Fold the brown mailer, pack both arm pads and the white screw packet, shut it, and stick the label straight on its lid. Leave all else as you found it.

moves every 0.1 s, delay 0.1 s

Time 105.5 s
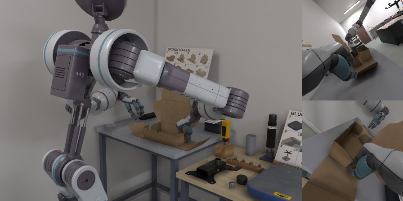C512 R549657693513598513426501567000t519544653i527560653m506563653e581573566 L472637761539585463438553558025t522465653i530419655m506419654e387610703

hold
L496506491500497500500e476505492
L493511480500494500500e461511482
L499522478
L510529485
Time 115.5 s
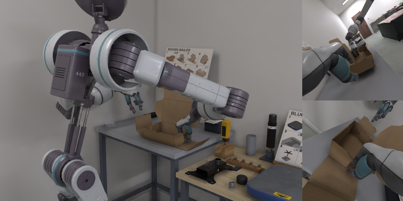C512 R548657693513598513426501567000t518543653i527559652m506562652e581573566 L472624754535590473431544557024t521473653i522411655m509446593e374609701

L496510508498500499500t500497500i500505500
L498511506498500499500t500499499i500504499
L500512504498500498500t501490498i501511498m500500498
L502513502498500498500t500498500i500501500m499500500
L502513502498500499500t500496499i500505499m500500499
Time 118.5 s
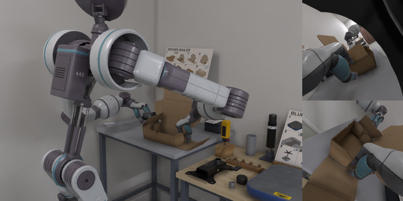C512 R548657693513598513426501567000t518543653i527559652m506562652e581573566 L490640738544582464436557552021t521471653i522413654m509446593e384622690

L517498489501500502500t500504500i499492500
L515499489502500503500t500504500
L515501489t500504500i499494500
L516504490
L516507490
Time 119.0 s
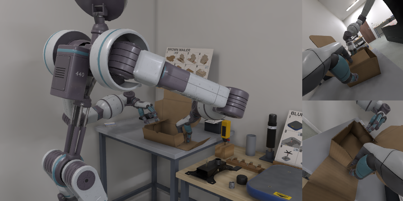C512 R548657693513598513426501567000t518543653i527559652m506562652e581573566 L497639731542584466435554553031t521476653i521403654m509446593e386623688

L513510492501501502500t500502500
L509513497503503505500t500501500i500501500
L505512502505503506500i500502500
L503513503504501505500t500498500
L502514502502500503500t500494500i501506500m500500499
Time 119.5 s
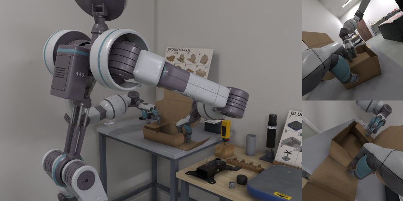C512 R548657693513598513426501567000t518543653i527559652m506562652e581573566 L501642728537588469434548557034t521478653i521402654m509446593e389623688

L502516502502500503500m500500497
L503517501502500504500
L503516501m500500497
hold
hold
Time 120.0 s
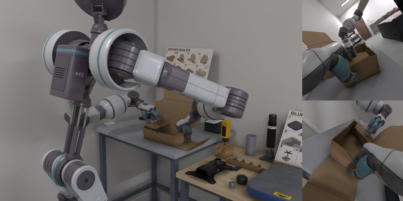C512 R548657693513598513426501567000t518543653i527559652m506562652e581573566 L500643729536588469434547558030t521472653i521398654m509446589e389623689

hold
hold
hold
hold
hold
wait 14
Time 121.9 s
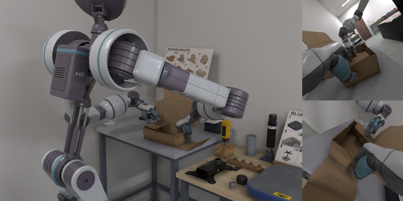C512 R548657693513598513426501567000t518543653i527559652m506562652e581573566 L501643729536588469434548558029t521472653i521398654m509446589e389623689

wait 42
L503514500499500501500
L503513501496500497500
L503512501495500495500
L503510502494499495500
L503508502494499495500
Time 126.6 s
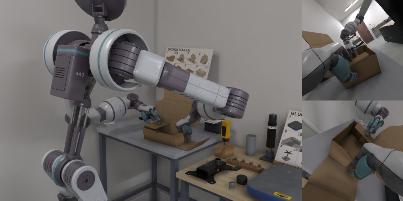C512 R548657693513598513426501567000t518543653i527559652m506562652e581573566 L501644729542583464437555555029t521472653i521400654m509446589e390625687

L503507501494500494500t501498500
L504509500
L504513500i500504500
L505515499i500504500
L505516498500500502500
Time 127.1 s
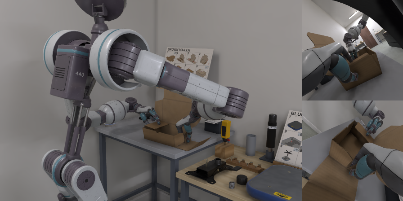C512 R548657693513598513426501567000t518543653i527559652m506562652e581573566 L501644729549577459442564551029t522473653i521402654m509446589e392626685

L507518497501500503500t500498500i501507500m500500499
L508521496502500504500
L509523495502500505500
L510525494503500506500
L510525494
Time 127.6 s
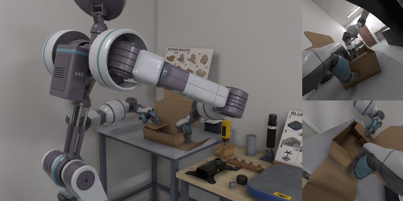C512 R548657693514598513426501567000t518543653i527559652m506562652e581573566 L501646729547579461441561552029t522472653i521399654m509446588e392626685

hold
hold
hold
R500519499t506532488i502487494 L509517495503500507500
R500515499t507534486i502486493m501495497 L509511496504500508500
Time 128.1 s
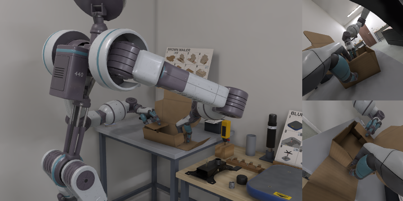C512 R548657693514598513426501567000t518543653i527559652m506562652e581573566 L501646729547579461441561552030t521472653i521398653m509446588e392626685

R500510499i501485493 L508506497505500508500m500500501
R499506498t504527491i500489495m500496498e500499500 L506502499505500507500
R499505498t500509498i499496498m500499500 L504498500505500507500
Rt497499500i496500500m499500501 L501495501504499506500i500507500
Ri498500500m500501500 L500497501503499504500i500504500
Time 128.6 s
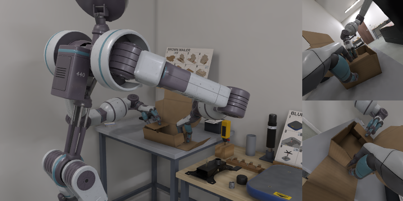C512 R549656693512598513426501567000t520543654i531560653m506562652e582573566 L502644729541584465437554556029t522474653i522403654m509446589e390625687

Rt499499500i499500500 Lt500494499i500504500m500500499
R499506500499500501500t500500499i499501499m500502499 Lt500493499i500504500
R498503499t500498499i499503499m500503500
R498489498t501495499i500512500m500510501 Li500505499m500500499
R498474497t502491500i501516502m500514502 Li500506499m500500498
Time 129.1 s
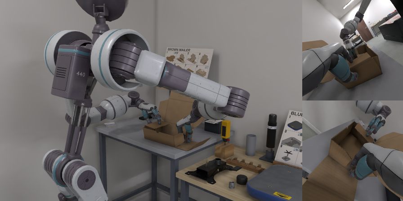C512 R548656693512599512425501567003t519540653i528562652m506564652e582572566 L502642729539586467435551556025t522472653i522406655m509446588e389624688

R498465497t502491500i501517502m500516502 Lm500500497
R497466497t502491500i501515501m500514501e507482496 L499505499t500497500i500503500m500500497
R498466497t501491500i501513501m500513501e507481497 Lt500498500i500502500
R498467498500501501500t500490500i501513500m500512500e506482496 Lt501499500i500501500
R496481497500508502500t500489500i500512500m500512500 Lt501500500m500500501
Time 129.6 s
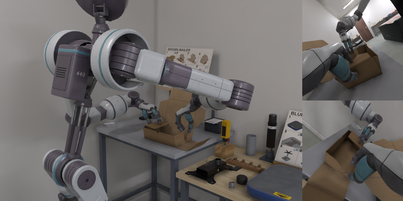C512 R547638692512598513425500567036t521528653i529585654m506585654e585563563 L502642729539586467435551556024t521471653i522407654m509446584e389624688

R495496496501515502500t500488500i500512500m500511500 Li500501500m500500503
R494505495501519503500t500488500i500511500m500511500 Lt500501500m500500504
R494503495502519503500t500488500i500511500m500511500 L500504499500500501500i500501500
R495503495502519503500t500488500i500511500m500512500 Lm500500503
R494504495502519503500t501489500i500511500m500512500
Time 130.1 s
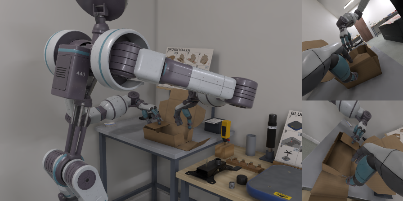C512 R545632691511599511445497583071t521511653i530603654m506603654e587561558 L502642729539586467435550556025t522472653i521406655m509446588e389623688

R494503496501520502500t501489500i500511500m500512500 Lm500500502
R495503496501520502500t500489500i500511500m500511500 Li500501500
R495503496502519502500t500489500i500508501m500511500e495517492 Lm500500501
R495503496502519502500t500490499i500510500m500510500e494519493
R494502496502520502500m500507500e493520495 Lm500500501
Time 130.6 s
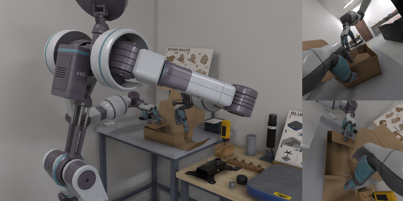C512 R542633688511599510477493597107t521493653i530620655m506621655e585569553 L502643729538586467434550556026t522472653i521406655m509446590e389623688

R494502496502520502500t500498500i500505499
R495503496501519502500
R495503496501519502500
R494503496502519502500
R493503496502519502500
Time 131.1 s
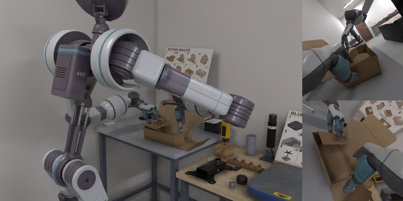C512 R540634686509599509513490599119t521488652i530627655m506627655e581579551 L502643729538586467434550556026t522472653i521406655m509446591e389624688

R495502496501520502500e490518507
R495502496501520502500e490516509
R494502496501519502500
R494503495500519502500
R494503495500519502500 Lt500504500i501503500m500500502
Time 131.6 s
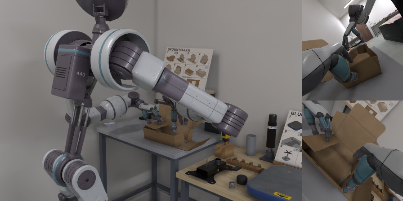C512 R537634684508599509548488587119t521488652i530627655m506627655e575589554 L502643729538586467434550556026t522472653i521406655m509446591e389624688

R495502496501518501500
R496502498500512500500 L500502500
Re498501507 Li500504500
R499502500499500500500
Li500505500
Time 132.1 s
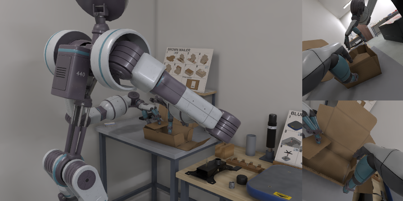C512 R535635682508599509568488572119t521488652i530627655m506627655e570596558 L502643729538586467434550556029t521476653i522406655m509446593e389624688

hold
hold
hold
R501500501
R501498501 Li501505500
R501498501
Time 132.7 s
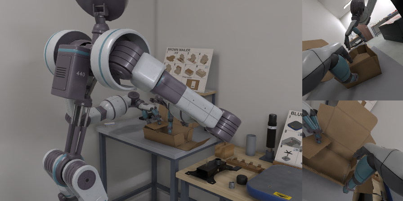C512 R535635682507599508567489573119t521488652i530627655m506627655e571595558 L502643729538586467434550556029t521476653i521407655m509446593e389624688

hold
hold
R503508501499503501500
R505515501498505502500
R503516500499504501500
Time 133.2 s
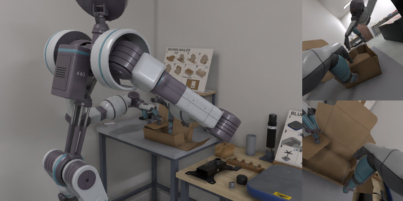C512 R536636682507600507570490571119t521488652i530627655m506627655e570595559 L502643729538586467434550556028t521476653i522408655m509446593e389623688

R501511499501501498500t500502501i500499500m500499500 Li501505499
R500507499m500498500 Li500505499
R500505499501500499500t500504501m500499500
Rt500503501i500500499m500496500
R500504500i500502499m500495500
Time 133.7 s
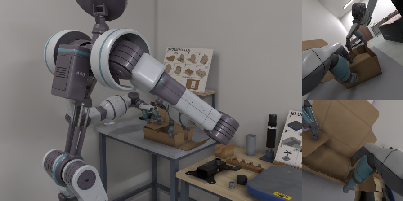C512 R537640682508599508571489570114t522490653i530621656m506627654e569598558 L502643729538586467434550556028t521476653i522408655m509446593e389624688

R500504500
R500505500500500500500i500503498m500494500 Li500503499
R500505499t499500500i500500498
R500506499i500506498m500494501
Ri501510497m500493501
